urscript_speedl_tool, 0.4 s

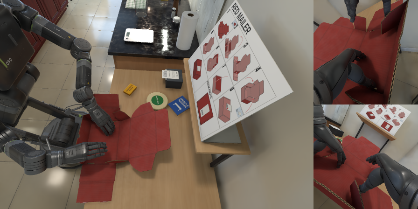R -238 757 246, 46 85 26, 83 -51 23, 96, tips 14 -12 123, 21 104 125, 4 106 125, -12 107 122, -28 104 102. L -245 832 396, 1 100 -1, -73 1 68, 94, tips 16 7 124, 21 -98 126, 4 -105 124, -13 -101 122, -28 -100 104. Base. Camera 1647, 6 82 56, 100 -7 0

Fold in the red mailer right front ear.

speedl(in_tool([0.009, -0.011, 0.004, 0.01, 0.01, 0.01]), a=5) # right
rq_move(0) # right
set_thumb([0.003, 0.000, 0.001]) # right
set_index([0.000, 0.000, 0.000]) # right
set_middle([0.000, 0.000, 0.000]) # right
set_ring([0.000, 0.000, 0.000]) # right
set_little([0.000, 0.000, 0.000]) # right
speedl(in_tool([0.000, 0.001, 0.000, 0.00, 0.00, 0.00]), a=5) # left
rq_move(45) # left
set_thumb([0.000, 0.000, 0.000]) # left
set_index([0.000, 0.000, 0.000]) # left
set_middle([0.000, 0.000, 0.000]) # left
set_ring([0.000, 0.000, 0.000]) # left
set_little([0.000, 0.000, 0.000]) # left
set_base([0.000, 0.000, 0.000])
